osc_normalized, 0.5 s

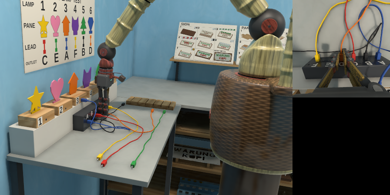R 688 5 46, 2 -1 -100, -2 100 -1, 12. Base. Camera 206 1171 471, 23 -94 -27, -97 -25 6

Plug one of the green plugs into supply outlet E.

[0.002, 0.000, 0.005, 0.000, 0.000, 0.000, 0.67, 0.000, 0.000, 0.000]
